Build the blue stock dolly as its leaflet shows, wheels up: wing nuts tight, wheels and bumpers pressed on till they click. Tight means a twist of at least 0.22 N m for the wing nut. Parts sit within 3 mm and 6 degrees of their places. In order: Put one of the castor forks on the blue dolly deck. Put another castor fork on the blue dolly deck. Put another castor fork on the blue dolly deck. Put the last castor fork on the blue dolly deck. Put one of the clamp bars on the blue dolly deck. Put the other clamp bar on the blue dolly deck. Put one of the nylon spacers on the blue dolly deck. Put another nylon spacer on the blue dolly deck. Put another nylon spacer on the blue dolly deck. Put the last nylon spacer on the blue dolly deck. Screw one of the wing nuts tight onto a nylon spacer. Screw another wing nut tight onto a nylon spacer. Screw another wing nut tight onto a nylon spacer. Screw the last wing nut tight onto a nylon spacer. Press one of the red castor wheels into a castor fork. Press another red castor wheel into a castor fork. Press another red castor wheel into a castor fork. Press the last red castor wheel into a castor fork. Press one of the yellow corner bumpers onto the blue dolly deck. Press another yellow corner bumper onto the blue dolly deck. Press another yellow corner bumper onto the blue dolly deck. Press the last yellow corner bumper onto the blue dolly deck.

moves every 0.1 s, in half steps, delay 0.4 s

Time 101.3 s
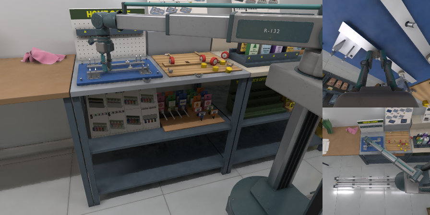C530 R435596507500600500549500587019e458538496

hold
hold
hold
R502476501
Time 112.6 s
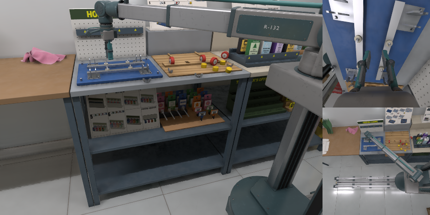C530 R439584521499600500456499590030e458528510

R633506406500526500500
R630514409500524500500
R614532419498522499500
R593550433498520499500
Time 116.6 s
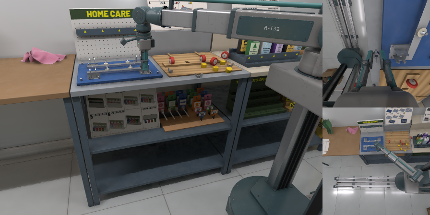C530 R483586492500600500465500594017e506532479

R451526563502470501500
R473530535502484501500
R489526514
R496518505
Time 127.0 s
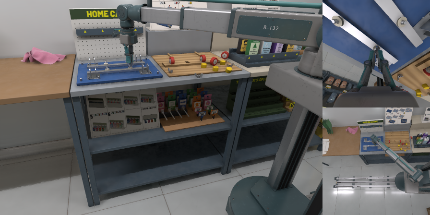C530 R463588515501600501553499585003e485531502

R495510506499496502500
R482506526499488502500
R478502551500478500500
R491502564500474500500
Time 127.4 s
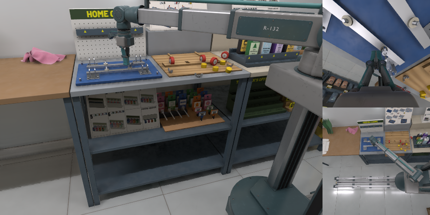C530 R460589510500600500552500585000e482532497

R513502564500472500500
R542502553500470500500
R562500528500470500500
R569500496500470500500
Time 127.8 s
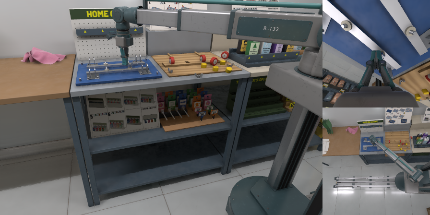C530 R457590514500600500546500589000e480533501

R562500470500470500500
R542500447500470500500
R511500435500470500500
R478500437501470498500
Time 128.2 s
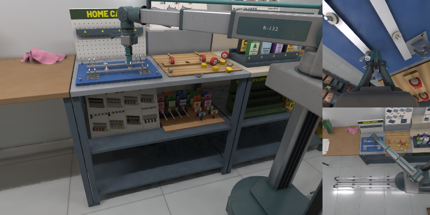C530 R464590522500600500530500595000e484533508

R454500451500472500500
R436500478500472500500
R431502507500472500500
R437502535500470500500
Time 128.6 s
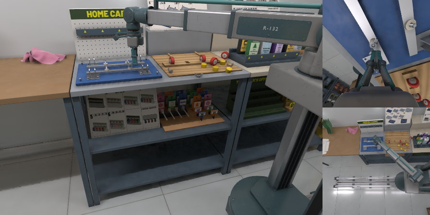C530 R470590514500600500513500599000e492534502

R461500556500470500500
R494502566499470502500
R523502564499470502500
R553500546500470500500
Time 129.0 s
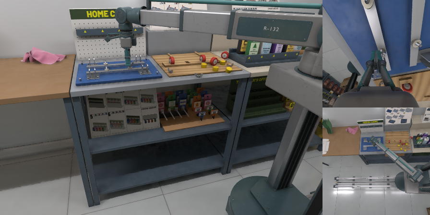C530 R461590510500600500497500600000e484534498

R566498519502470501500
R570498489500472500500
R555500462500472500500
R530500439501470498500
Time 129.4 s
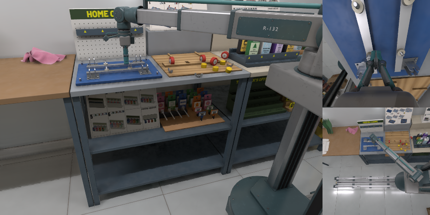C530 R459591520500600499479501598000e480534506

R499500433501470498500
R469500440500470500500
R444500461500470500500
R430500488500470500500
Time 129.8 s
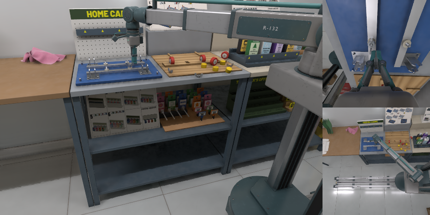C530 R470590518500600500464500593000e490533506

R432500515500470500500
R450500544500472500500
R475500561499472502500
R507502569500472500500
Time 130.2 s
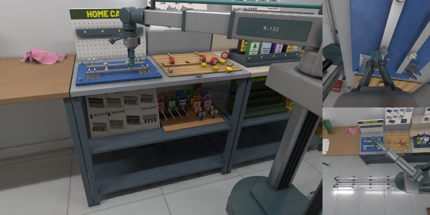C530 R465590510500600500448500585000e488533497

R538500558500470500500
R560500540502470501500
R568500510500470500500
R563500475500470500500
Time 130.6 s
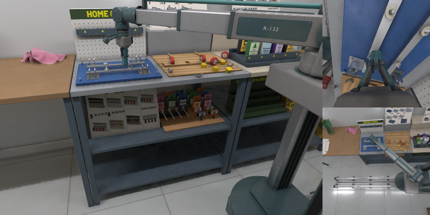C530 R457590516500600500434500575000e479533502

R544500451500470500500
R516500434500470500500
R485500432500472500500
R456500445500472500500
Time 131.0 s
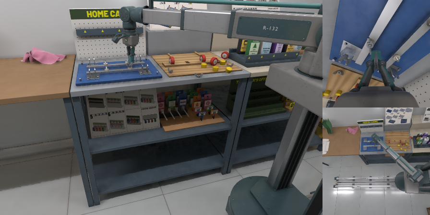C530 R466590522500600500422500563000e486533509

R440500466500472500500
R433500498500470500500
R441500530500470500500
R457500555499470502500
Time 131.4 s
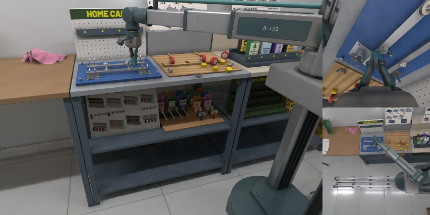C530 R469590512500600500413500549000e491534500

R484502569500470500500
R519500566500470500500
R546500554500470500500
R561500525500472500500
